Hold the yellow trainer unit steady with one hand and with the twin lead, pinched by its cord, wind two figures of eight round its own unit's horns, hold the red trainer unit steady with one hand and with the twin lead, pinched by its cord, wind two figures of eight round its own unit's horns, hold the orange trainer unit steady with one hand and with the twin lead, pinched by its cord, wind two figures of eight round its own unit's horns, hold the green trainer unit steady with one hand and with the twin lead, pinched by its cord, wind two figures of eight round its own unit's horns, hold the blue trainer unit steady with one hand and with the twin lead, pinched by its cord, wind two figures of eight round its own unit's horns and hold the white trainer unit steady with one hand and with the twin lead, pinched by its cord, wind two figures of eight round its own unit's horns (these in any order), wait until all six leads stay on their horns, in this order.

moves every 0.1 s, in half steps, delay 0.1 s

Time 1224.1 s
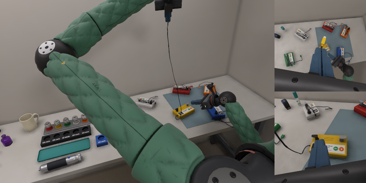C533 R568684489430545556563500578000e650724360 L530556483507584554600497492000e435554380

hold
hold
hold
R482536518500508500500 L532494525
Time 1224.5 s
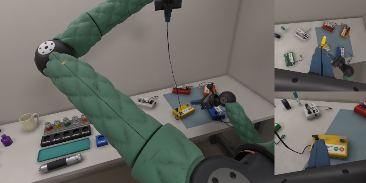C533 R568684489430545556563500578000e650724360 L530556483507584554600497492000e435554380

R466572535500514500500 L559492550
R466586537500514500500e415506467 L574494566502502500500
R477580528500512500500e417504465 L574494566
R487562511 L570492561
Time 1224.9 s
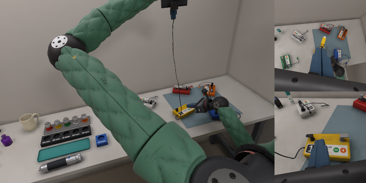C533 R562696495435545561568500573000e641725356 L539556492507584554600497491000e444552388

R498540502 L569490557504500498500
R504518498 L572490560e573496552
L572492564504500498500e579496552
R500512500 L572494566e581500551
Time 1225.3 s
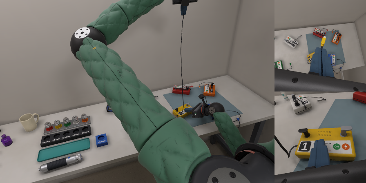C533 R561704497436544563570500571000e635726352 L554554505508583555600496491000e458550399

L570496565504502500500e583502549
L570494565504502500500e588502547
R500512498 L568492563e590502543
L568492561504500498500e590502539
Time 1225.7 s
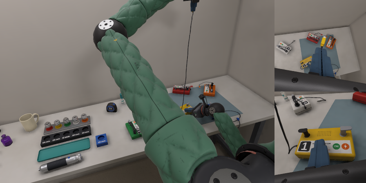C533 R561704497436544563570500571000e635726352 L569554519509583556599497490000e475548408

L566494559
L555508554
L545526549
L543544551504500498500
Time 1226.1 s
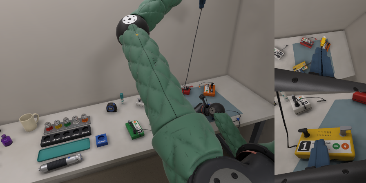C533 R561704497436544563570500571000e635726351 L581553530509582557599496490000e493548415

L548550557
L554554562e589532529
L556552562504500500500
L554552560
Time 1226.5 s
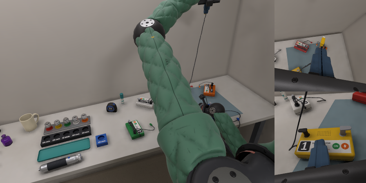C533 R561704497436544563570500571000e635726351 L593565544510581557599495490000e508554420

L556554562504500498500
L554552562504500498500
R498512498 L550556557504500500500
L538568542504500500500
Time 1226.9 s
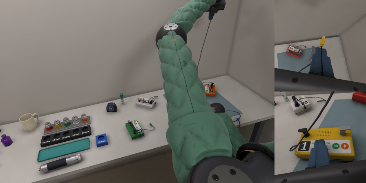C533 R561704497436544563570500571000e635726351 L606577558510580559599495489000e529561424

L524584525504500498500
L505594511504500498500e513556509
R494512497 L496598500504500500500
R496512498 L494598495504500500500
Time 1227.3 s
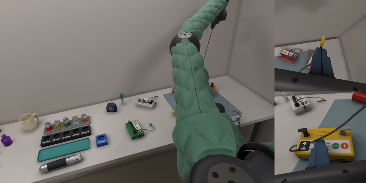C533 R561704497436544563570500571000e635726351 L612595565510579560599495489000e538570426

L499596494504500498500
L500596496
L500592496502500500500e504556502
L500580496502500500500e508548501
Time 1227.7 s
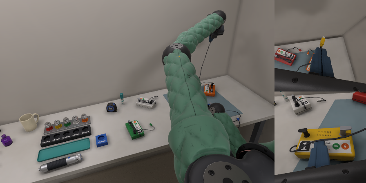C533 R561704497436544563570500571000e635726351 L611613565510577562599495489000e532582428

L498558496e514538501
R498512498 L496530496
hold
hold
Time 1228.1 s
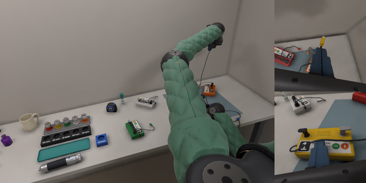C533 R561704497436544563570500571000e635726351 L612629565510577563599496489000e531588428

hold
hold
hold
hold
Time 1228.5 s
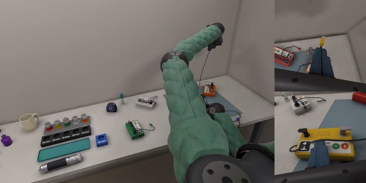C533 R561704497436544563570500571000e635726351 L612629565510577563599496489000e530588428

R498514498 L530504483502500500500
L551510475504498500500
L529506489504498502500
L479498512504498502500
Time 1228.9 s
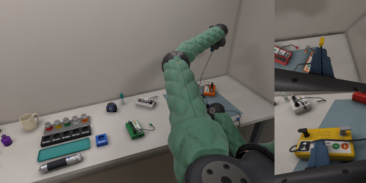C533 R561704497436544563570500571000e635726351 L617631562510576564599496490000e533588428

L430490531504498500500
L403486540
R496514498 L393482545502498500500
L395482546
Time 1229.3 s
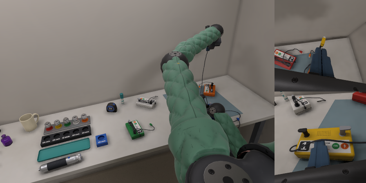C533 R561704497436543563570500571000e635726351 L607630568508575566600497491000e529589428

L399482546e514504499
Re499496508 L399480544502500500500
L400470536
R498514498496500496500 L399460526504498500500
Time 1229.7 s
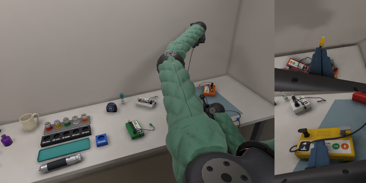C533 R561704497436544563570500571000e635725351 L588627578508575566600497492000e527589428

R498516498 L411432509
L420420494e472464495
L427410485502500502500
L425404484
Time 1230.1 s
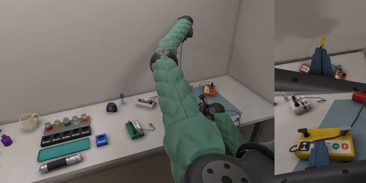C533 R561704497436544563570500571000e635726351 L567616583507574567600498492000e518584427

L427410485502498500500
L431412487
L441426488
L455442489
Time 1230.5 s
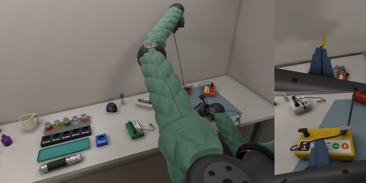C533 R561704497436544563570500571000e635726351 L551597581506573569600499493000e507575425

L473468491
L488484495502500500500
hold
hold
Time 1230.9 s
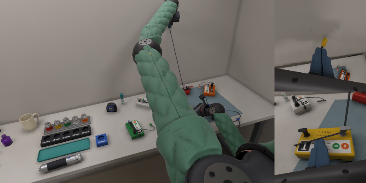C533 R561704497436544563570500571000e635726351 L545589580506573568600498493000e503572424

hold
hold
hold
hold
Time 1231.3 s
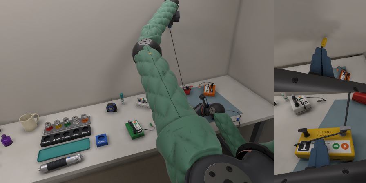C533 R561704497436544563570500571000e635726351 L545589580506572569600499493000e503572424

L497484466500500500500e477492494
L497472431498500500500
L492462403496500502500
R496514498 L493460393
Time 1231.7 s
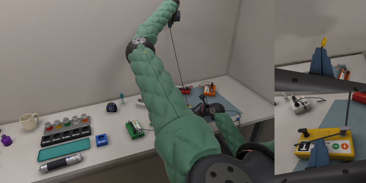C533 R561704497436543563570500571000e635726351 L545587574505573569600499493000e493569421

L495458391494500499500
R498514498 L497460389494500499500e425478462
L499466387494500499500e430478461
L496468385494500501500e432482459
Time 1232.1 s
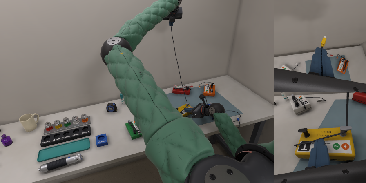C533 R561704497436544563570500571000e635726351 L544579552505574567600499493000e473564412

L494480383494500501500e436490459
L494486383494500499500e436496457
L494492383492500499500e440498458
L494492383e444496458
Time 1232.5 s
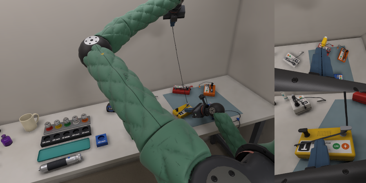C533 R561704497436544563570500571000e635726351 L543574531504576565600500494000e457560401

L496494383494500499500e446498456
L496498385494500501500e450498457
L500508385494500501500
L502518384494500499500
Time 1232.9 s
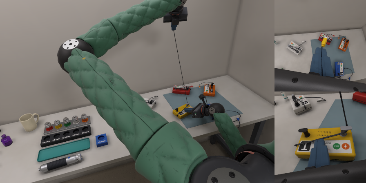C533 R561704497436544563570499571000e635726351 L540573504504578562600499494000e444558391

L504524386494500499500
L502526386494500501500e458510460
L504528386494500501500e462506460
L502530386494500501500e460510458
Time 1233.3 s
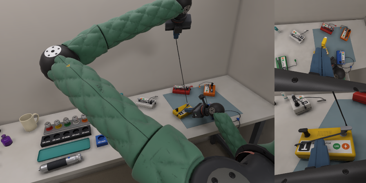C533 R561704497436544563570499571000e635726351 L540577484504580560600499494000e434559382

L493542391494500501500e458522458
L482552400494500501500e455528453
L476560405e453534449
L475562409496500500500e455536447
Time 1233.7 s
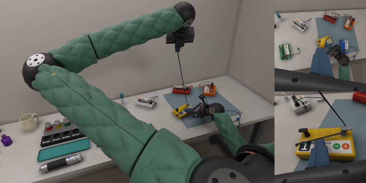C533 R561704497436544563570500571000e635726351 L538587458503582558600500494000e425561372

L475564411494500499500e459536448
L477568413494500501500
L483578432
L491592455496500502500
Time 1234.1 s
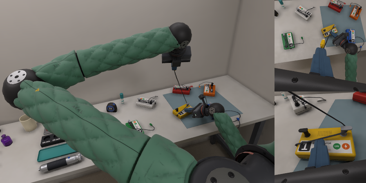C533 R561704497436544563570499571000e635726351 L531601440503583555600500494000e416568360

L496604479
L499610492496500502500e492556499
L502612496
L502606496498500502500
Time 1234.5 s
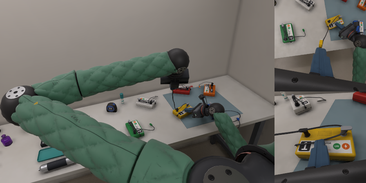C533 R561704497436544563570499571000e635726352 L529619434503584554600500494000e412579358

L502590496
L502568496498500500500
L502536496
L502510498
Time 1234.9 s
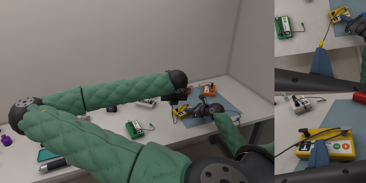C533 R561704497436544563570499571000e635726352 L529642433502585552600501494000e412590359

hold
hold
hold
hold
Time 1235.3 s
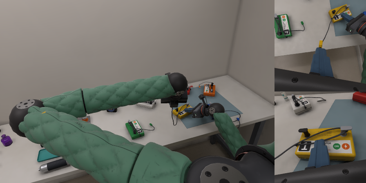C533 R561704497436544563570499571000e635726352 L529644433502585552600501494000e412591359

L504498502
hold
hold
hold
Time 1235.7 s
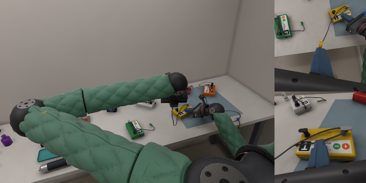C533 R561704497436544563570500571000e635726352 L529644434502585552600501494000e412591359

L478500520
L453502543
L433504562
L425504569e485502466
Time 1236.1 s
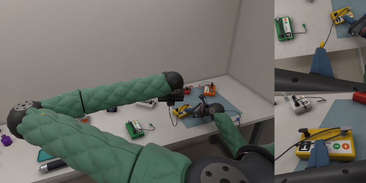C533 R561704497436544563570500571000e635726352 L525644438502585552600501494000e410591356

L420504574e487498471
L420502574
L424504573
L422506572
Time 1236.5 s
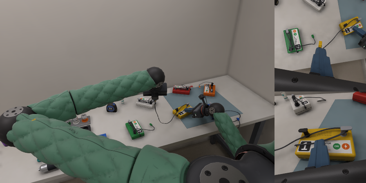C533 R561704497436544563570499571000e635725351 L508645454503586552600501494000e407591349

L422504572
L426502575
Re495500506 L443502587e513500529
L466500595500502502500
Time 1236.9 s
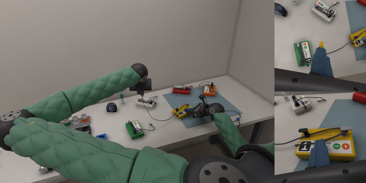C533 R561704497436544563570499571000e635725351 L491647470503586552600501494000e407592348

L481498605
L489498609
L493498608
L493498608e544506577
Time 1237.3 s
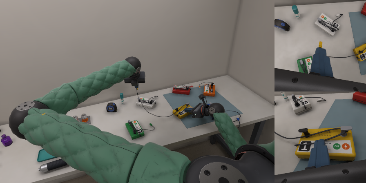C533 R561704497436544563570500571000e635726351 L485648491503586551600501493000e413592360

L491498606e550504578
L493496608e556506580
L503486605e560506581
L514474602e568504581
